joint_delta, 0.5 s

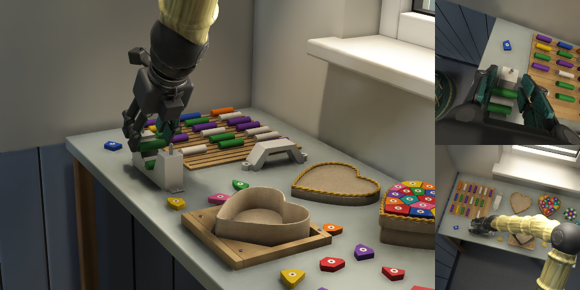R joints 126 26 26 113 -23 -8 127, 727 -68 870, 23 52 -82, 92 -39 1, 50. Torso joints 616. Camera -123 -899 1295, 73 58 -35, 63 -78 1

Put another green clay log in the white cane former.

R480500498496498518488515
